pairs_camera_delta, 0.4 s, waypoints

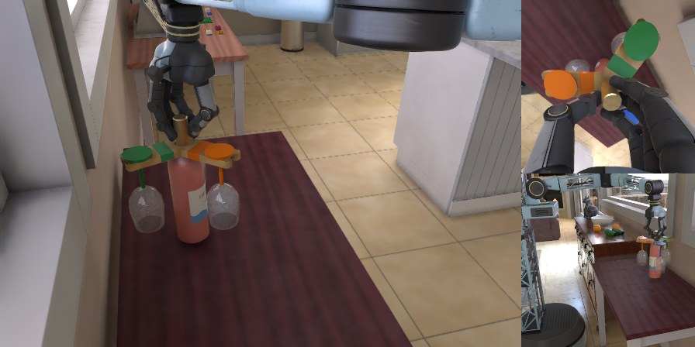R -151 -96 898, -7 84 54, -89 -30 34, 18, tips 0 -19 175, 30 10 178, 0 22 178, -30 -3 172. Camera 695, 0 -84 -54

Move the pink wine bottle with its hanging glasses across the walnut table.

position x=+12 y=+78 z=-132 rotation rx=-0.3 ry=-17.4 rz=-10.3 grip=-14 thumb thumb_x=+0 thumb_y=+23 thumb_z=-11 index index_x=+0 index_y=-15 index_z=-7 middle middle_x=+0 middle_y=-21 middle_z=-8 ring ring_x=+0 ring_y=+0 ring_z=+0
